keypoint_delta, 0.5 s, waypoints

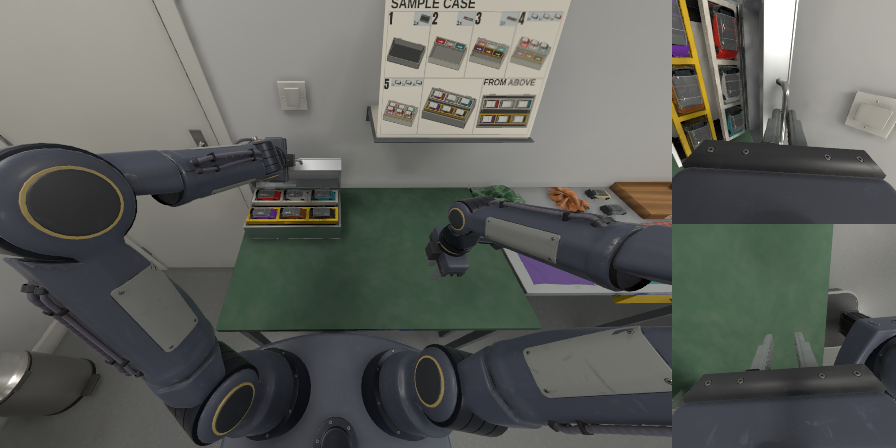R 262 549 273, 0 100 0, 0 0 -100, 30. L -156 420 574, -1 58 81, 0 -81 58, 10. Base. Head 0 52. Camera 706, 0 79 61, 100 0 0

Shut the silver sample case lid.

R500500500 L501531457500495505500518485 B500500500
